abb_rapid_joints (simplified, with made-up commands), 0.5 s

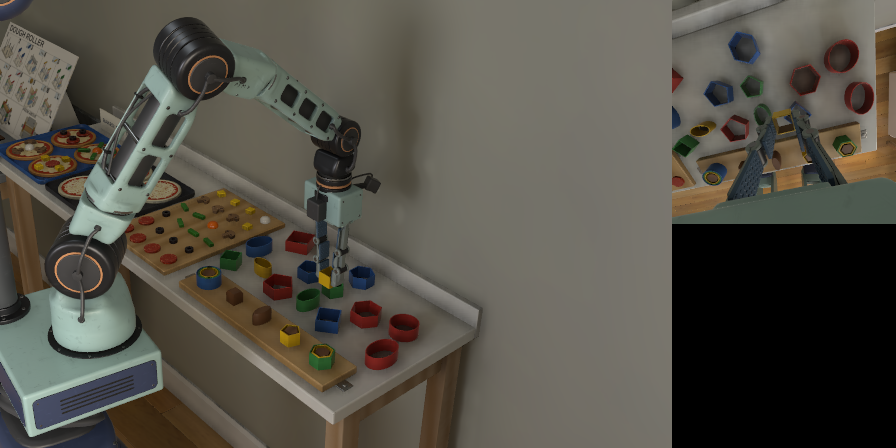R joints 34 25 37 110 -19 51 3, 479 -27 105, 1 0 -100, 16 -99 0, 29. Torso joints 366. Base. Camera -331 -1152 968, 52 71 -48, 82 -57 5
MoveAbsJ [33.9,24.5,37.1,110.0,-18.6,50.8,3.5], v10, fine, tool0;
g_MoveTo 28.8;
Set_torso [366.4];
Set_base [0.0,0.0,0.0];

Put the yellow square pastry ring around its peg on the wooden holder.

MoveAbsJ [30.9,12.7,41.6,125.6,-11.8,45.5,9.4], v300, fine, tool0;
g_MoveTo 23.3;
Set_base [0.0,0.2,0.0];
